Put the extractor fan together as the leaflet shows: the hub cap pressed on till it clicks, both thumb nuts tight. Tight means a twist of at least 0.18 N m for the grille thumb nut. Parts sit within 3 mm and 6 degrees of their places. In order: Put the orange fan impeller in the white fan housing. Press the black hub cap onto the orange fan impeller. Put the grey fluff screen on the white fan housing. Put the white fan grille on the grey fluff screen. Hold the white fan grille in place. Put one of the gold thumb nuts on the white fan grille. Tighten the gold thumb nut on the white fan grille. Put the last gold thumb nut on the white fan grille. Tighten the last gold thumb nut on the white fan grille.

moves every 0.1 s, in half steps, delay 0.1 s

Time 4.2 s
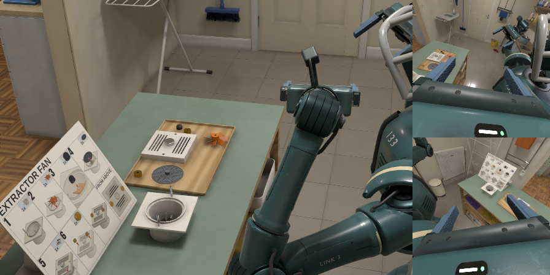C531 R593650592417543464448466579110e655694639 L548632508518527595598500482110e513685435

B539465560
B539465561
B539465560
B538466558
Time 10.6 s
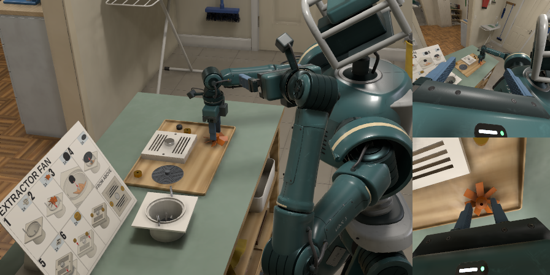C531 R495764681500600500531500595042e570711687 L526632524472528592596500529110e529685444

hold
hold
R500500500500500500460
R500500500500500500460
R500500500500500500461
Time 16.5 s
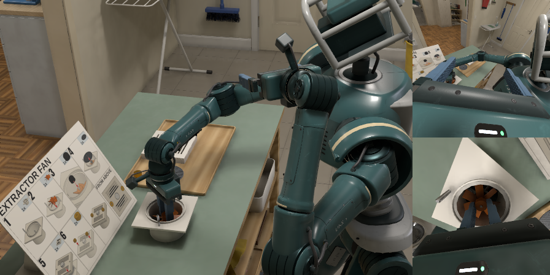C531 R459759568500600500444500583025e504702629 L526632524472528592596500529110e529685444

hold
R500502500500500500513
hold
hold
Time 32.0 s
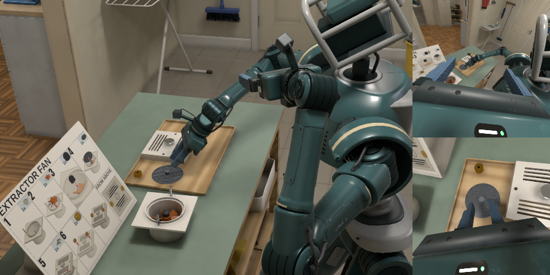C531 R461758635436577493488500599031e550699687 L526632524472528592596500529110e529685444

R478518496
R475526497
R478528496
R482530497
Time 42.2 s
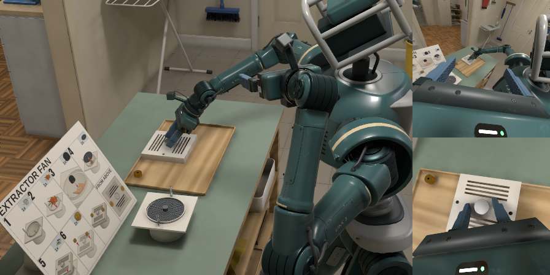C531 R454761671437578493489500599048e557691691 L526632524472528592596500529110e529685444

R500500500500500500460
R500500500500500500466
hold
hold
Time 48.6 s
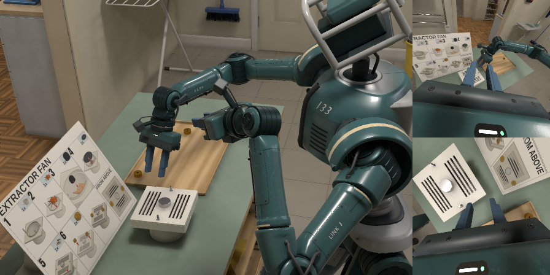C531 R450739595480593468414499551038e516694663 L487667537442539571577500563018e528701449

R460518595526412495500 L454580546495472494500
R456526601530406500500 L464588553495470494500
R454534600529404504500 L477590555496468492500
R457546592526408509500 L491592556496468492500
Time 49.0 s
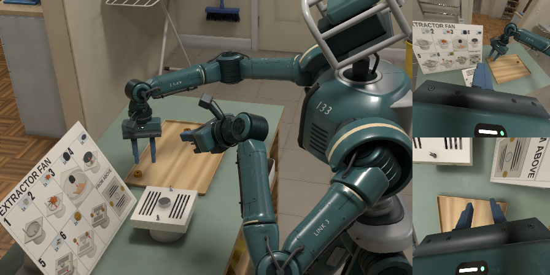C531 R442742615502598482401500488038e509690655 L476684547430545556563500578000e523708459

R463562574520416510500 L505592554496468492500
R473568554515432511500 L519588549496470492500e485536571
R483554530510456507500 L529582541497474490500e479502549
R495538511505478504500 L534576535497478490500e459444522
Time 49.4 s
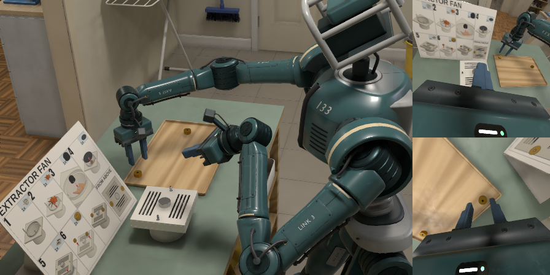C531 R434754631502600498425500434038e506691648 L477704559422551537543500590000e518717475

R497524500502490501500 L526582529499478492500e445406517
R499514502500494500500 L512592528499480492500e449408532
L494594525498484493500e462432539
L479586519498490493500e475452534
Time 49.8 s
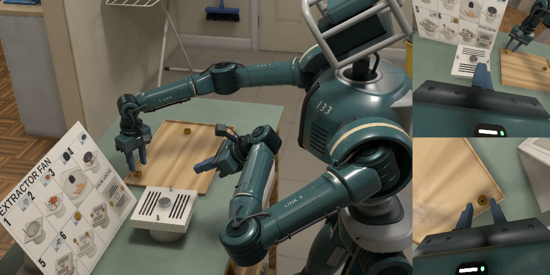C531 R433760633501600500433500426038e506693646 L482722566419555523527500596000e509702481

L473566513e486468522
L474548508500498497500e491478516
L484526505e493482510
L493512502e494480508
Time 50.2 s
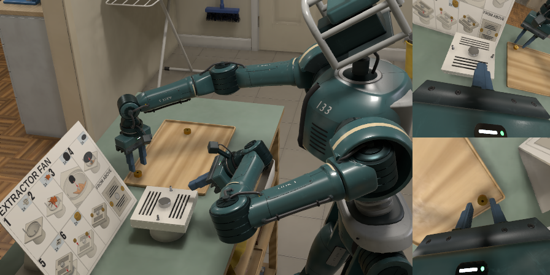C531 R433760633501600500433500425038e506693646 L477737569419556518522500598000e505694487

L499504502
hold
hold
hold
hold
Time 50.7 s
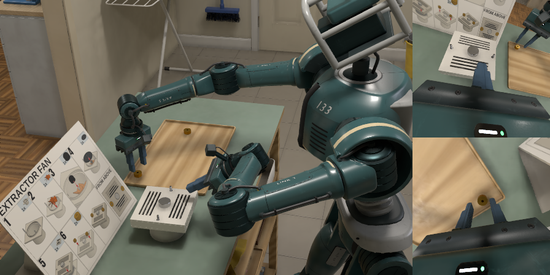C531 R433760633501600500433500425038e506693646 L476738569420557518522500598000e504691488

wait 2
R497510500 L491512496
R496522499 L482524494e500496497
R496528499 L478532493e496484505
R496530499 L481532496e494478508
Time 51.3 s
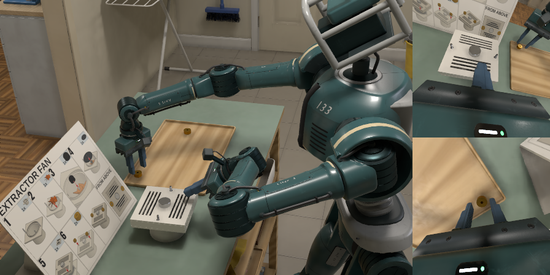C531 R433763633501600500433500425038e505694644 L473741568419557518522500598000e504691487

R497526500 L485528497e495480511
R500524500 L490524500e495484514
R500514500 L492520501e495486516
L496524499500498497500e497492515
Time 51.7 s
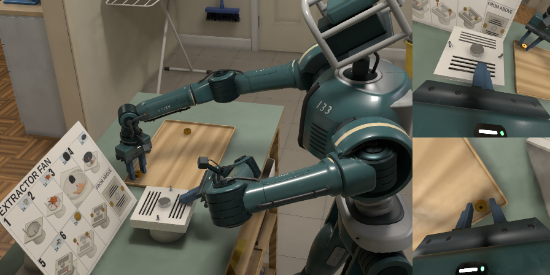C531 R432768633501600500433500425038e505697641 L470746568419555518522500598000e503687490

Le498500509
L502526497
R497502500500500500462
hold
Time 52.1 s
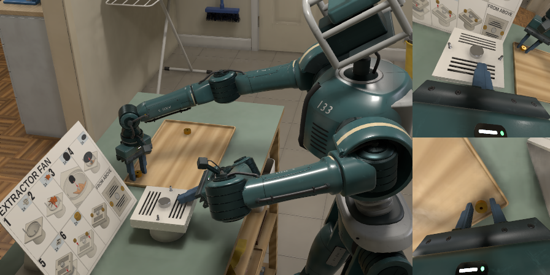C531 R432769633500600500433500425038e505697640 L469746569418554518521499598000e503685491

hold
hold
hold
hold
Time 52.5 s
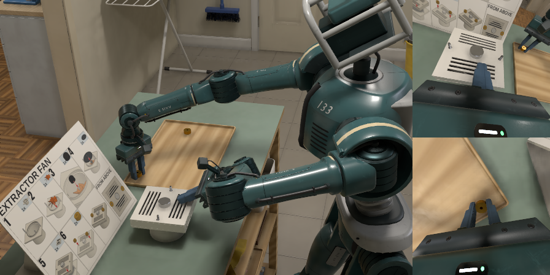C531 R432768633500600500433500425023e505697640 L469746569418554518521499598000e502685491

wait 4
R496502499
hold
hold
hold
R497486500500498500500
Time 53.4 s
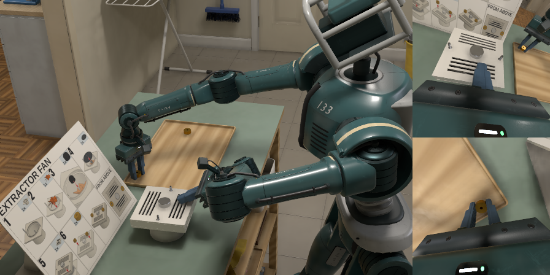C531 R432769633500600500433500425023e505697640 L469746569418554518521499598000e502685491

R499464502500496500500
R501438498500492500500
R509422492500486500500
R521416478500478500500
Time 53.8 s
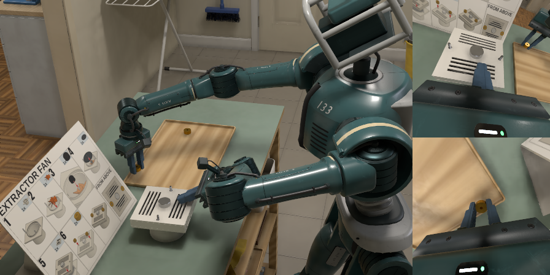C531 R432761633500600500436500423023e505694644 L469746569418554518521499598000e502685491

R534420463500472497500
R545436451500468497500
R552454446500466497500
R554470443500464497500
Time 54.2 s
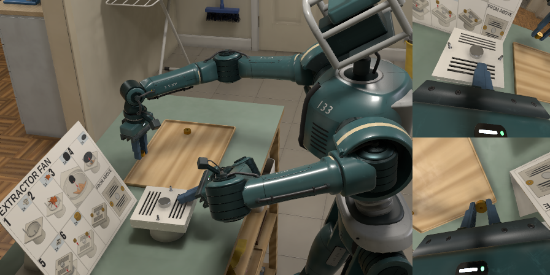C531 R439744625499600500452500412023e508687654 L469746569418554518521499598000e502685491

R557480440500464497500
R559488437500464497500
R560494435498464499500
R558500431498462499500
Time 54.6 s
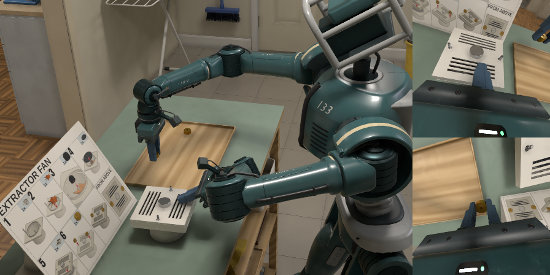C531 R452738612500600501477500403023e511685658 L469746569418554518521499598000e502685491

R552502426500464497500
R535498414500466497500
R515494405500468500500
R496492400500474500500
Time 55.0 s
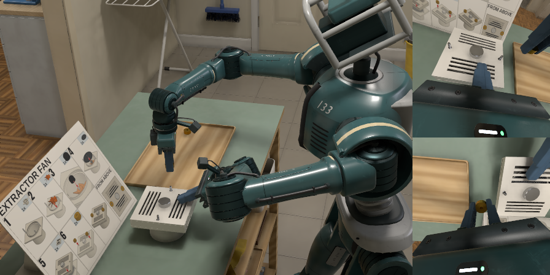C531 R463738596500600500504500400023e508686655 L469746569418554518521500598000e502685491

R482490400500478500500
R476488398500478500500
R474490399500478500500
R475490402498480499500
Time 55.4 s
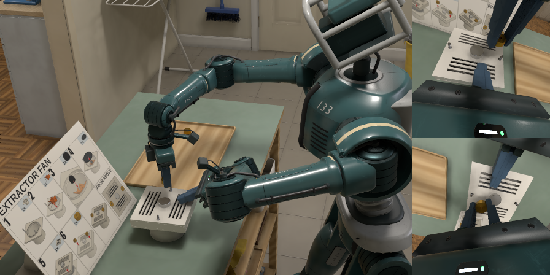C531 R460735574500600501522501403023e501685636 L469746569418554518521499598000e502685491

R476490411499482502500
R481492434499486502500
R488496459499490502500
R493500480
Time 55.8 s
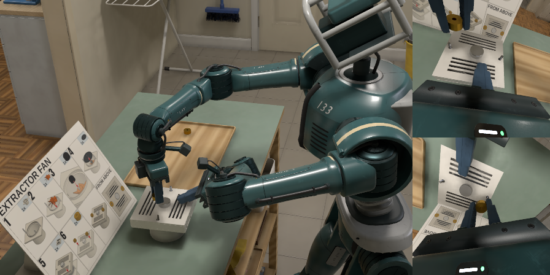C531 R456733556500600501535501407023e499682617 L469746568418554518521499598000e502685491

R495500489
hold
hold
hold
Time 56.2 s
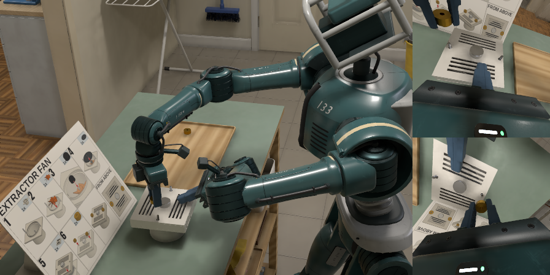C531 R456733553500600500537501407023e499682613 L469746569418554518521499598000e502685491

hold
R497502500
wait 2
R497514500501482498500
R498528499501464498500
R500538500498454499500
R500542500498452499500
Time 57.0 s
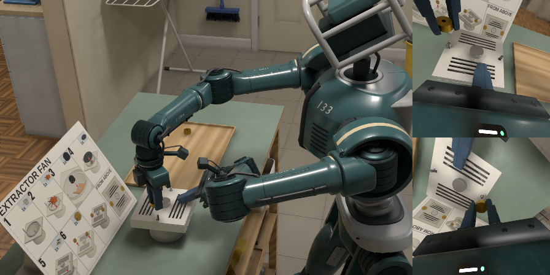C531 R456736553500600501553501415023e499683613 L469746569418554518521499598000e502685491

R499536502500464500500
R498530499500480500500
R500528500
R497524500
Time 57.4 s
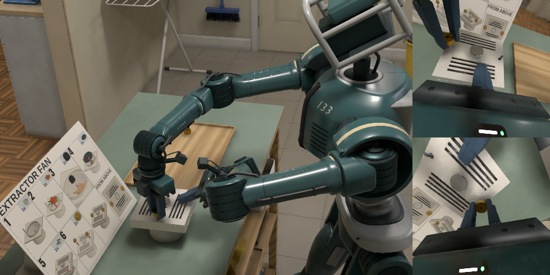C531 R456744553500600501571501429023e499686613 L469746569418554518521499598000e502685491

R497514500
hold
hold
R497504500500548500500
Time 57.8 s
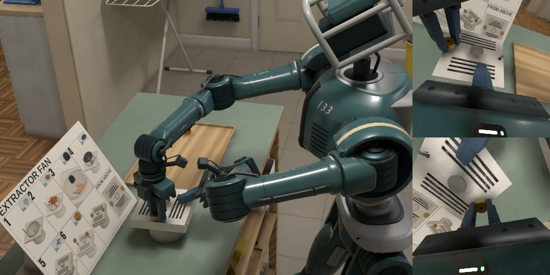C531 R456746553500600501571501429023e499688613 L469746569418554518521499598000e502685491

R497504500500598500500
R497504500499618502500
R497504500500620503500
R497504500500618503500
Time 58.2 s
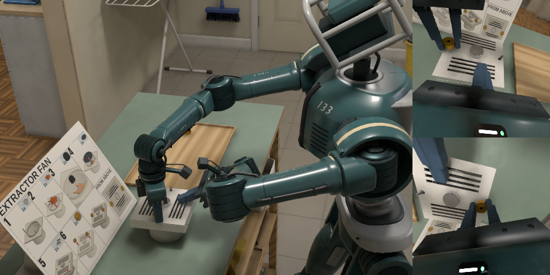C531 R456746552500600500510500400023e499688613 L469746569418554518521499598000e503685491

R497504500502618501500
R496504502502620501500
R496504502502620501500e502514497
R496504502502618501500
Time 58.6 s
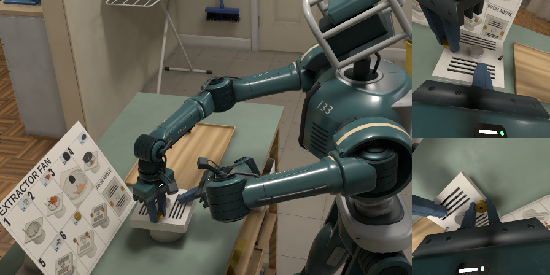C531 R456746552500600500429500430023e500689613 L469746569418554518521499598000e502685491

R496504502502620501500
R496504502503620502500
R496504502503620502500
R498504503502618501500
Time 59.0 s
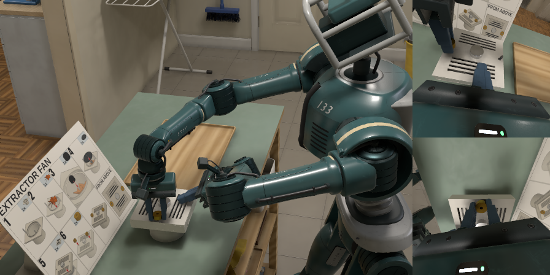C531 R456746552500600500401500512023e500692612 L469746569418554518521499598000e502685491

R498504503502620501500
R498504503502620501500
R498504503502620501500
R499504502503618502500
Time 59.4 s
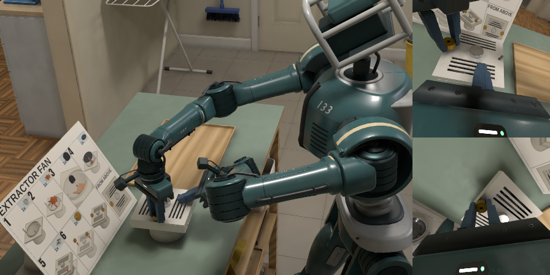C531 R455746552500600499447501585023e500693612 L469746569418554518521499598000e502685491

R499504502503618502500
R499504502502620501500e505520496
R499504502502620501500
R499504502502620501500
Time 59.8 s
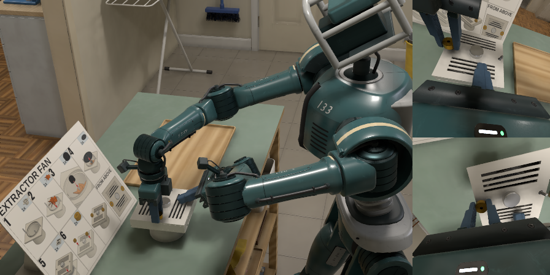C531 R455746553500600500532501595023e501696612 L469746569418554518521499598000e502685491

R500504500502620501500
R500504500502620501500
R500504500502620501500
R498504499500622500500
